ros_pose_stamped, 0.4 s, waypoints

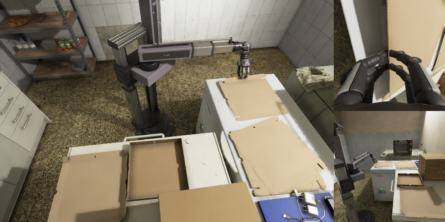R 679 443 35, 38 -34 -86, 64 -57 51, 0, tips 18 -7 145, 18 5 145, -18 5 146, -18 -7 146. Camera 874 -770 990, -39 46 -80, 78 63 -2
pose: {position: {x: 0.6785, y: 0.4431, z: 0.0354}, orientation: {x: 0.879, y: 0.396, z: 0.108, w: 0.242}}
gripper: {position: 0.0000}
thumb: {thumb_x: 0.0184, thumb_y: -0.0067, thumb_z: 0.1454}
index: {index_x: 0.0184, index_y: 0.0053, index_z: 0.1454}
middle: {middle_x: -0.0184, middle_y: 0.0051, middle_z: 0.1458}
ring: {ring_x: -0.0184, ring_y: -0.0067, ring_z: 0.1465}

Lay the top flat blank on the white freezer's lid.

pose: {position: {x: 0.6683, y: 0.4553, z: 0.0170}, orientation: {x: 0.899, y: 0.401, z: 0.070, w: 0.162}}
thumb: {thumb_x: 0.0184, thumb_y: 0.0047, thumb_z: 0.1397}
index: {index_x: 0.0184, index_y: -0.0129, index_z: 0.1351}
middle: {middle_x: -0.0184, middle_y: -0.0143, middle_z: 0.1351}
ring: {ring_x: -0.0184, ring_y: 0.0145, ring_z: 0.1346}
